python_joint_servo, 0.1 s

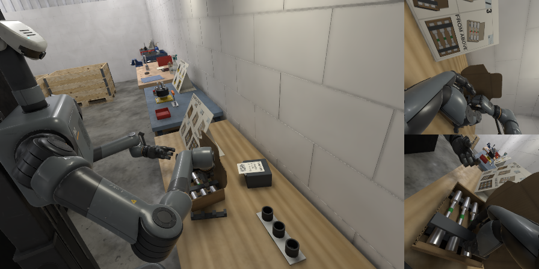R joints 41 49 -63 110 59 -51 -12, 512 -49 900, 7 -10 -99, 27 96 -8, 9, tips 17 30 123, 25 64 125, 6 45 63, -14 43 57. L joints -29 14 8 118 107 -57 36, 413 175 983, 17 -93 34, -89 1 45, 23, tips 16 -19 124, 26 -73 125, 6 -44 74, -13 -40 66. Torso joints 748. Base. Camera 273 -745 1548, 30 83 -48, 91 -40 -13
right.servo_j([0.714, 0.859, -1.100, 1.919, 1.029, -0.889, -0.208])
right.gripper.move(0.009)
right.move_thumb(0.017, 0.030, 0.123)
right.move_index(0.025, 0.064, 0.125)
right.move_middle(0.006, 0.045, 0.063)
right.move_ring(-0.014, 0.043, 0.057)
left.servo_j([-0.514, 0.237, 0.135, 2.060, 1.866, -0.988, 0.621])
left.gripper.move(0.023)
left.move_thumb(0.016, -0.019, 0.124)
left.move_index(0.026, -0.073, 0.125)
left.move_middle(0.006, -0.044, 0.074)
left.move_ring(-0.013, -0.040, 0.066)
torso.move(0.748)
base.move(0.000, 0.000, 0.000)

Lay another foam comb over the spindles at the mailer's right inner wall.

right.servo_j([0.686, 0.846, -1.112, 1.891, 0.978, -0.835, -0.222])
right.gripper.move(0.000)
right.move_thumb(0.019, 0.042, 0.120)
right.move_index(0.024, 0.051, 0.121)
right.move_ring(-0.013, 0.043, 0.057)
left.servo_j([-0.514, 0.237, 0.135, 2.060, 1.866, -0.989, 0.622])
